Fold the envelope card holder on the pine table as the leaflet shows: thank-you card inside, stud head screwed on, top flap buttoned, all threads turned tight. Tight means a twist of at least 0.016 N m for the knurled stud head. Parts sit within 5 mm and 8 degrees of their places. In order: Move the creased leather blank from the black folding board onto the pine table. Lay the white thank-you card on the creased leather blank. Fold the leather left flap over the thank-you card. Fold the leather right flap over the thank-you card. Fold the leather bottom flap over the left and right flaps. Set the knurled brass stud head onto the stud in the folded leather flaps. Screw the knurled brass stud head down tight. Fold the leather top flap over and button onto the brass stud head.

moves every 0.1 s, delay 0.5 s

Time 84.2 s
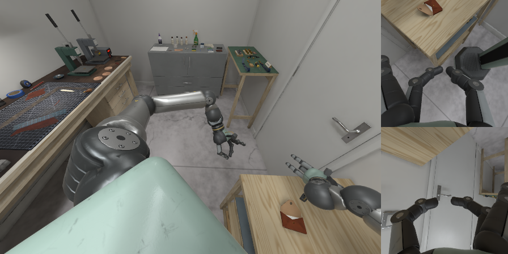C548 R639638303570553548436516576022t500479629i523603629m500519630r477603629e626576200 L550649334537578449419500442005t500512645i523398629m500490646r477397629e451587355 E548547

E413500
E384500
E362500
E349500
E345500
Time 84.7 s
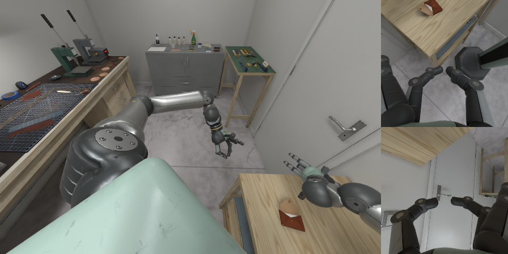C548 R636638307568553550434516573022t500479629i523603629m500519630r477603629e627576205 L546649336539578450421501439005t500512645i523398629m500490646r477397629e447587354 E546547

E350500
E363500
E385500
E415500
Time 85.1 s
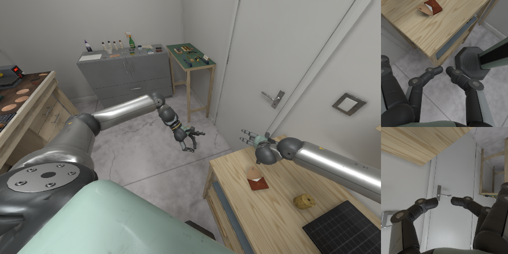C548 R589638359540553575409516537022t500479629i523603629m500519630r477603629e625576262 L495649345557578472455500411005t500512645i523398629m500490646r477397629e398587318 E520547

E449500
hold
hold
hold
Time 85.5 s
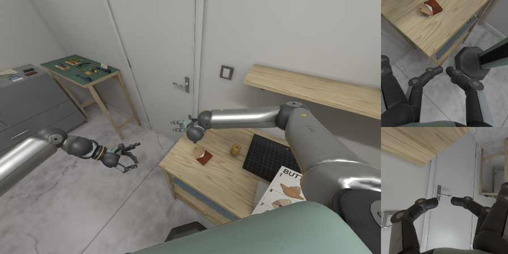C548 R491638385486553583405516473022t500479629i523603629m500519630r477603629e579576331 L425649317562578512519500402005t500512645i523398629m500490646r477397629e365587236 E482547

hold
hold
hold
hold
